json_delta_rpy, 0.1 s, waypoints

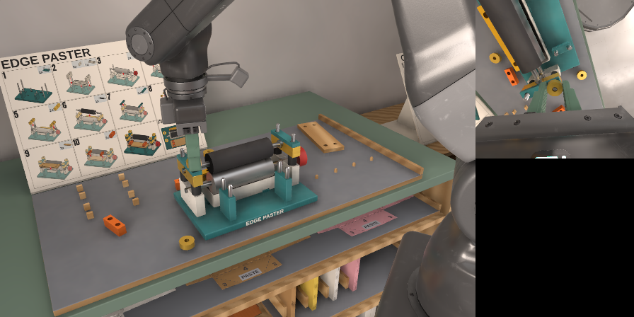R 521 -49 963, 0 -1 -100, -63 78 0, 26. Base. Camera 122 483 1319, 44 -76 -48, -87 -49 -4

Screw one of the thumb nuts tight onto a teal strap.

{"arm": {"position": {"x": 0.2, "y": -0.1, "z": 0.1}, "rotation": {"roll": 0.1, "pitch": 0.1, "yaw": 0.2}, "grip": 0.30}, "base": {"forward": -0.4, "left": -0.1, "turn_left": 0.0}}
